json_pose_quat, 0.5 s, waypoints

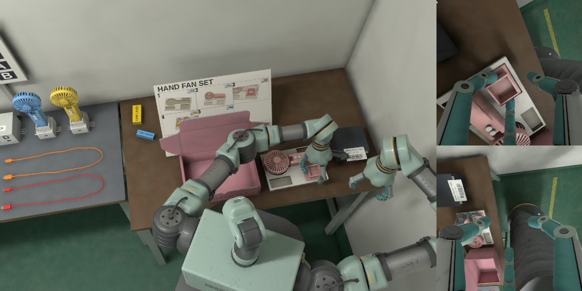R 392 -293 1072, 0 0 -100, -99 11 0, 73, tips 0 -44 147, 39 22 146, -38 22 146. L 495 -148 838, -21 -15 -97, -82 -51 25, 57, tips 0 43 146, 30 -15 149, -30 -15 149. Base. Camera -235 -25 2299, 43 16 -89, 34 -94 0
{"right": {"position": [0.392, -0.293, 1.072], "rotation": [0.002, -0.669, 0.744, -0.001], "gripper": 0.073, "thumb": [0.000, -0.044, 0.147], "index": [0.039, 0.022, 0.146], "middle": [-0.038, 0.022, 0.146]}, "left": {"position": [0.495, -0.148, 0.838], "rotation": [0.115, 0.868, -0.480, -0.056], "gripper": 0.057, "thumb": [0.000, 0.043, 0.146], "index": [0.030, -0.015, 0.149], "middle": [-0.030, -0.015, 0.149]}, "base": [0.000, 0.000, 0.000]}

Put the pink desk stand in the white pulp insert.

{"right": {"index": [0.038, 0.022, 0.146]}, "left": {"position": [0.495, -0.149, 0.837], "gripper": 0.060, "thumb": [0.000, 0.045, 0.146], "index": [0.032, -0.016, 0.149], "middle": [-0.032, -0.016, 0.149]}}
